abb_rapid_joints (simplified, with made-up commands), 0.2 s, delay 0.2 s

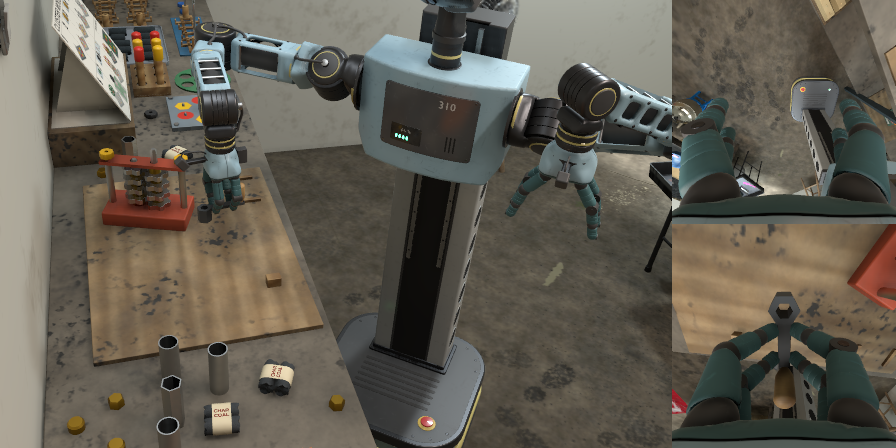R joints 46 92 -42 129 -87 91 -11, 352 -347 160, 0 1 -100, -66 -75 -1, 8, tips 18 -11 130, 19 12 131, -19 12 131, -19 -12 131. L joints 139 66 -105 109 -61 112 -44, 376 293 364, 0 0 -100, 0 -100 0, 112, tips 19 66 131, 19 -66 131, -19 -66 131, -19 66 131. Torso joints 644. Base. Camera 1447 324 1051, -75 -29 -59, -40 92 6
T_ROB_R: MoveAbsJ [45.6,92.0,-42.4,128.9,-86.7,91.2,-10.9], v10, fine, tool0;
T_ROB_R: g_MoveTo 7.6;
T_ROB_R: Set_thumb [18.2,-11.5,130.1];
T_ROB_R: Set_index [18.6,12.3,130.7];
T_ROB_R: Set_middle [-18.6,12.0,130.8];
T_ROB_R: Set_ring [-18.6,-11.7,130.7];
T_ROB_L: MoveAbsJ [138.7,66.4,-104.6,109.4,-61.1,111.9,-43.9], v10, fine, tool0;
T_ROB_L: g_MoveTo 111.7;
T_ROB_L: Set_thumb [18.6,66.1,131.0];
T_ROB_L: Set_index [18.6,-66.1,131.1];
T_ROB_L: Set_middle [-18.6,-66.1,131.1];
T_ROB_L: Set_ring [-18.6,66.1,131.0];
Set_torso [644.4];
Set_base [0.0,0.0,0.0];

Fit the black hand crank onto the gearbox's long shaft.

T_ROB_R: MoveAbsJ [51.8,111.5,-46.5,123.4,-75.1,88.6,16.6], v400, fine, tool0;
T_ROB_R: g_MoveTo 0.0;
T_ROB_R: Set_thumb [18.2,6.4,121.1];
T_ROB_R: Set_index [18.6,-16.6,113.7];
T_ROB_R: Set_middle [-18.6,-16.9,112.8];
T_ROB_R: Set_ring [-18.6,17.2,113.7];
T_ROB_L: MoveAbsJ [138.7,66.3,-104.6,109.2,-61.0,112.0,-43.9], v10, fine, tool0;
Set_torso [643.5];
Set_base [0.1,0.1,0.0];
